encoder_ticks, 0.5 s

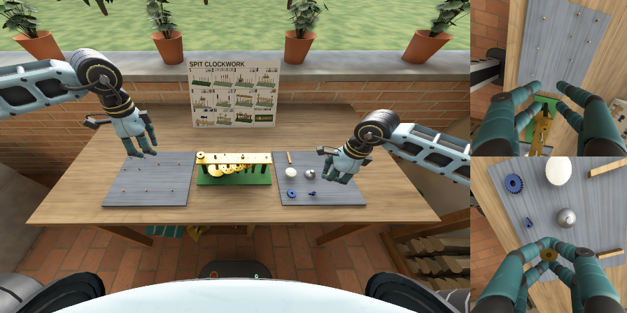R joints 84 79 -91 118 -94 84 -124, 405 -328 85, 0 0 -100, 96 -27 0, 0, tips 19 -1 130, 19 4 130, -19 4 130, -19 -3 130. L joints 126 61 -120 111 -74 87 60, 438 265 194, 0 1 -100, 97 25 0, 21, tips 19 19 131, 19 -18 131, -19 -19 131, -19 19 131. Torso joints 678. Base. Head 0 52. Camera 129 -1 551, 61 0 -79, 0 -100 0
3007,2942,1009,3394,973,3008,633,0,19,-1,130,19,4,130,-19,4,130,-19,-3,130,3480,2737,688,3315,1210,3033,2733,21,19,19,131,19,-18,131,-19,-19,131,-19,19,131,678,0,0,2048,2048,2639

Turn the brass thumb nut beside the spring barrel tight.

3065,2633,1047,3306,1025,3089,370,0,18,5,126,19,-9,123,-19,-7,124,-19,9,123,3453,2564,673,3275,1256,2935,3370,22,19,19,131,19,-19,131,-19,-19,131,-19,19,131,678,0,0,2048,2048,2639
